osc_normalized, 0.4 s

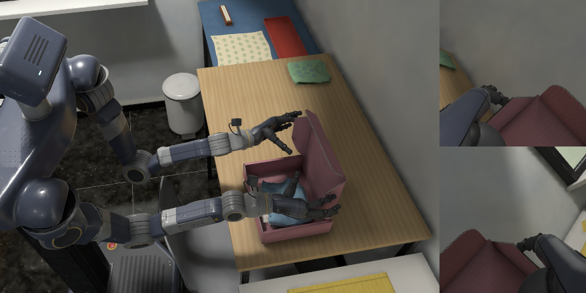R 718 -56 1084, 77 64 -7, 64 -76 8, 96, tips 15 -17 121, 21 104 124, 4 126 119, -15 127 113, -33 109 99. L 692 136 1084, 91 -40 -7, -41 -91 -8, 96, tips 16 18 121, 21 -101 125, 4 -147 108, -17 -139 103, -36 -120 89. Base. Camera 445 -641 1996, 1 63 -78, 100 -3 -1

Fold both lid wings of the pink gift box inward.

[0.000, 0.000, 0.000, 0.000, 0.000, 0.000, -1.00, 0.000, 0.000, 0.000, -0.011, -0.070, 0.021, -0.001, 0.052, -0.020, -0.003, 0.041, -0.032, -0.007, 0.034, -0.026, 0.000, 0.000, 0.000, 0.000, 0.000, 0.000, -1.00, 0.000, 0.000, 0.000, 0.010, 0.048, 0.012, 0.000, 0.000, 0.000, 0.000, 0.000, 0.000, 0.000, 0.000, 0.000, 0.000, 0.000, 0.000]
